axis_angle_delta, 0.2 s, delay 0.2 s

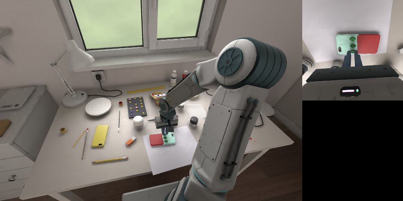R 417 -27 785, 0 0 -100, 0 100 0, 10. Base. Head -11 42. Camera 5 134 1421, 72 -14 -67, -20 -98 0

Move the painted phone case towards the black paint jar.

position: -0.5 0.4 2.0; rotation: 0.00 0.00 -1.00 23.7; gripper: 3.7
base: 0.0 0.0 0.0
